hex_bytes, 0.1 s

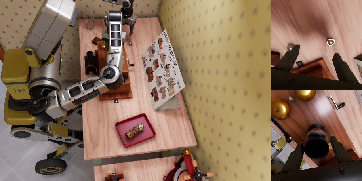R -23 908 854, 0 100 0, 98 0 -21, 57. L 36 1003 1112, 0 100 0, 87 0 -50, 73. Base. Camera 1844, 8 83 56, 99 -10 0

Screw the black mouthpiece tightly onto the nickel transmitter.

8008008007FF7FF7D7C7A800800800800800800573800800800
